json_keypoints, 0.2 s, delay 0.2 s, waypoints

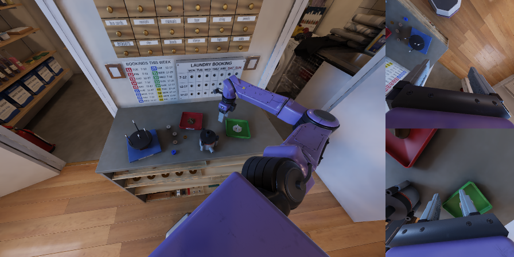R 402 -530 89, 1 0 -100, 16 -99 0, 46. L 540 171 484, 0 0 -100, 0 100 0, 94. Base. Head -40 50. Camera 109 -50 630, 49 -41 -77, -64 -77 0
{"right": {"points": [401.0, -530.5, 209.1, 396.8, -497.6, 89.1, 407.5, -563.1, 89.1]}, "left": {"points": [539.7, 170.9, 603.8, 539.6, 227.8, 483.8, 539.6, 113.8, 483.8]}, "base": [0.0, 0.0, 0.000], "head": [-0.697, 0.880]}

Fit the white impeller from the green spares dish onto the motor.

{"right": {"points": [322.5, -590.1, 182.7, 323.9, -557.0, 62.7, 320.9, -623.4, 62.8]}, "left": {"points": [539.7, 171.3, 603.8, 539.7, 228.3, 483.8, 539.7, 114.3, 483.8]}, "base": [-0.3, 0.0, 0.000], "head": [-0.695, 0.880]}
